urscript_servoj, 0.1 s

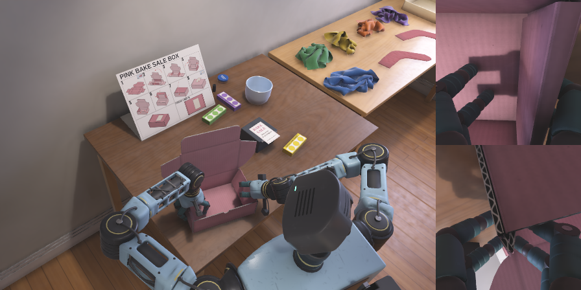R joints 89 50 -108 135 31 -69 19, 456 -103 60, 67 16 -73, 5 96 26, 16, tips 18 -18 128, 19 14 128, -19 11 128, -19 -12 128. L joints 90 36 -102 100 88 -76 -29, 464 114 16, 1 -3 -100, 4 100 -3, 57, tips 18 29 131, 19 -44 131, -19 -27 130, -19 29 131. Torso joints 597. Base. Camera -149 364 1093, 60 -32 -73, -41 -91 7
servoj([1.5510, 0.8808, -1.8874, 2.3585, 0.5447, -1.2027, 0.3295]) # right
rq_move(218) # right
set_thumb([0.018, -0.018, 0.128]) # right
set_index([0.019, 0.014, 0.128]) # right
set_middle([-0.019, 0.011, 0.128]) # right
set_ring([-0.019, -0.012, 0.128]) # right
servoj([1.5706, 0.6324, -1.7849, 1.7426, 1.5371, -1.3289, -0.5004]) # left
rq_move(125) # left
set_thumb([0.018, 0.029, 0.131]) # left
set_index([0.019, -0.044, 0.131]) # left
set_middle([-0.019, -0.027, 0.130]) # left
set_ring([-0.019, 0.029, 0.131]) # left
set_torso([0.597])
set_base([0.000, 0.000, 0.0000])

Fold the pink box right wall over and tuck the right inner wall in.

servoj([1.5159, 0.8799, -1.9095, 2.3442, 0.4653, -1.1967, 0.3656]) # right
rq_move(255) # right
set_thumb([0.019, -0.005, 0.124]) # right
set_index([0.019, -0.004, 0.120]) # right
set_middle([-0.019, -0.005, 0.120]) # right
set_ring([-0.019, 0.004, 0.120]) # right
servoj([1.5666, 0.6136, -1.7993, 1.7323, 1.5179, -1.3326, -0.4863]) # left
rq_move(167) # left
set_thumb([0.018, 0.023, 0.130]) # left
set_index([0.019, -0.024, 0.130]) # left
set_middle([-0.019, -0.020, 0.129]) # left
set_ring([-0.019, 0.019, 0.129]) # left
set_torso([0.596])
set_base([0.000, 0.000, 0.0003])
